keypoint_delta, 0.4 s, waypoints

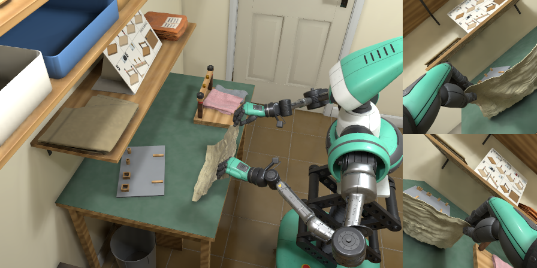R 159 1100 1272, -62 78 4, -78 -62 5, 0, tips 16 40 125, 23 50 125, 4 47 126, -12 47 122, -28 49 109. L 88 1106 993, -54 79 30, 67 62 -41, 0, tips 15 -39 125, 21 -50 126, 5 -49 126, -12 -47 122, -28 -49 110. Base. Camera 1286, 0 67 74, 100 0 0

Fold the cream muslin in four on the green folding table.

R491445503517510495515512494t502521492i497488495m500494497r500501500l500500500 L488442500520512496518515498t503476491i498513495m500508496l500499500 B500500500
